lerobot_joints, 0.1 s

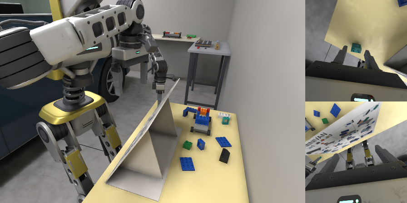R joints 100 22 -75 110 -75 104 -88, 340 -36 321, 0 0 -100, 0 -100 0, 110. L joints 76 107 -116 135 63 -61 68, 194 387 54, 0 0 -100, 55 -83 0, 52. Torso joints 409. Base. Camera 676 -440 532, -48 75 -45, 84 55 3
{"right_j1.pos": 100.0, "right_j2.pos": 21.8, "right_j3.pos": -75.4, "right_j4.pos": 110.4, "right_j5.pos": -74.6, "right_j6.pos": 103.5, "right_j7.pos": -88.3, "right_grip.pos": 100, "left_j1.pos": 76.3, "left_j2.pos": 107.0, "left_j3.pos": -115.6, "left_j4.pos": 135.1, "left_j5.pos": 63.4, "left_j6.pos": -60.5, "left_j7.pos": 67.9, "left_grip.pos": 48, "t1.pos": 409.4, "forward.pos": 0.0, "left.pos": 0.0, "turn_left.pos": 0.0}

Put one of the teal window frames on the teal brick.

{"right_j1.pos": 100.0, "right_j2.pos": 21.8, "right_j3.pos": -75.4, "right_j4.pos": 110.4, "right_j5.pos": -74.6, "right_j6.pos": 103.5, "right_j7.pos": -88.3, "right_grip.pos": 100, "left_j1.pos": 75.2, "left_j2.pos": 104.9, "left_j3.pos": -117.7, "left_j4.pos": 133.4, "left_j5.pos": 61.1, "left_j6.pos": -57.7, "left_j7.pos": 69.6, "left_grip.pos": 48, "t1.pos": 409.5, "forward.pos": 0.1, "left.pos": -0.1, "turn_left.pos": 0.0}
